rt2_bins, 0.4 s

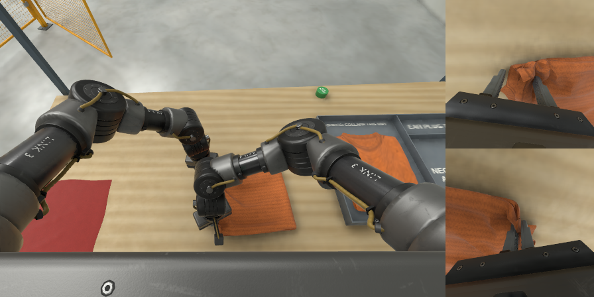R 305 31 28, 0 0 -100, -45 89 0, 7. L 489 57 26, -2 -14 -99, -18 -97 14, 57. Base. Head 0 58. Camera 119 0 798, 53 0 -85, 0 -100 0

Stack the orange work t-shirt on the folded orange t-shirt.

0 128 128 128 128 128 128 242 128 128 126 128 128 128 122 128 128 128 128 128
